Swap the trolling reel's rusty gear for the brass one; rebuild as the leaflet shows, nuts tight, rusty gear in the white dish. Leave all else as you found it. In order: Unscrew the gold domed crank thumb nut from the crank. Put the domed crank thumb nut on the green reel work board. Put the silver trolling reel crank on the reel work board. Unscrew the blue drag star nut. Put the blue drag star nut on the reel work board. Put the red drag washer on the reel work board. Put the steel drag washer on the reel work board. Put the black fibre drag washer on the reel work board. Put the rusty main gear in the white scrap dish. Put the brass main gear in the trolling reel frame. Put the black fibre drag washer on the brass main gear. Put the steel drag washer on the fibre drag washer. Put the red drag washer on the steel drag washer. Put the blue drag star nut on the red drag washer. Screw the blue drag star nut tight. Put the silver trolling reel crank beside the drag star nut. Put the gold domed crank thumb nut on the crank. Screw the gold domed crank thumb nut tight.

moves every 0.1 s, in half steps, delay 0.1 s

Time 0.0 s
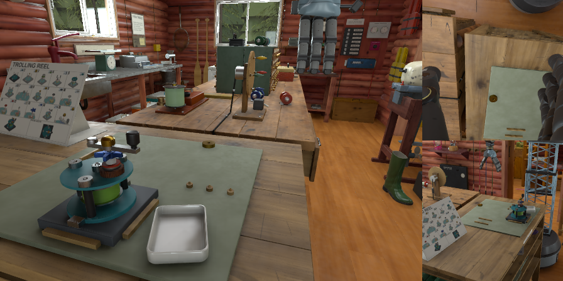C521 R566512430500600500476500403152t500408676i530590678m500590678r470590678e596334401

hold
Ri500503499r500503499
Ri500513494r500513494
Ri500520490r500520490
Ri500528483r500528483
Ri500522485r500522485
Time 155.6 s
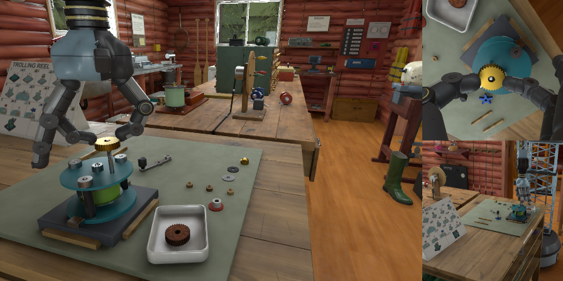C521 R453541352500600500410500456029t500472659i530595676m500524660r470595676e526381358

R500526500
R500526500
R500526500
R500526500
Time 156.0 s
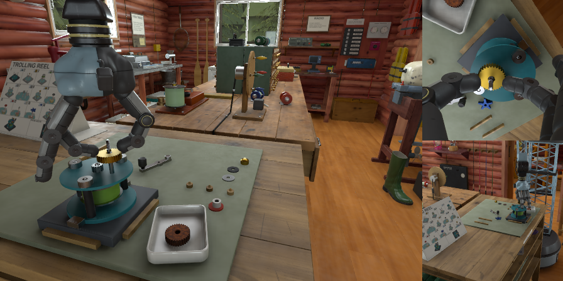C521 R453546352500600500410500456029t500471659i530595676m500524660r470595676e525386358

R500526500
R500522500
R500520500
R500518500
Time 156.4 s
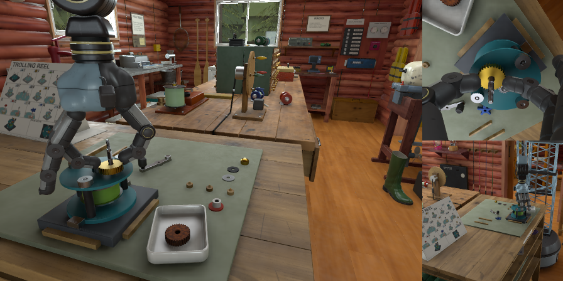C521 R453552352500600500410500456029t500472659i530595676m500524660r470595676e524391357

R500514500
R500512500
hold
hold
Rt500520489m500472485
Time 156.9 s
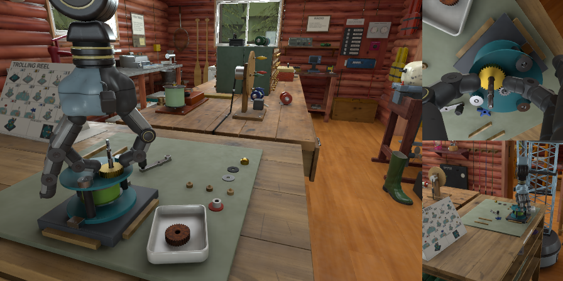C521 R453553352500600500410500456029t500471659i530595676m500524660r470595676e523392357

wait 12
R500516500
R500518500
Rt500519490m500471483
hold
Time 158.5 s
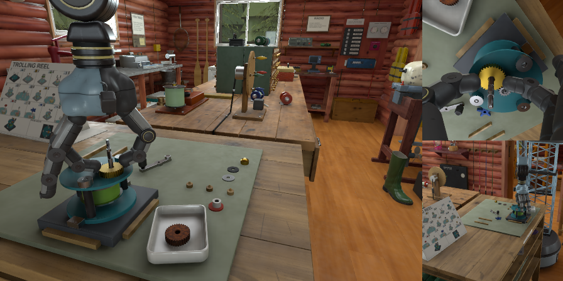C521 R453553352500600500410500456029t500471658i530595676m500524660r470595676e523393357

hold
R502518500
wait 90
Rt500514493m500479489
Rt500504499m500493498
Rt500499500m500500501
hold
Rt500499501m500501501
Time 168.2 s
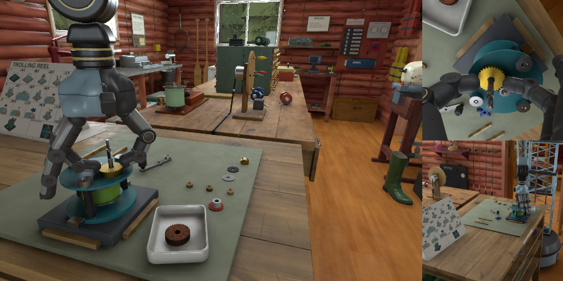C521 R453554352500600500410500456030t500470658i530595676m500524659r470595676e523393357

Rt500498501m500502501
Rt500496501m500505501
Rt500494501i500511494m500507502r500511494
Ri500517491m500507502r500520489
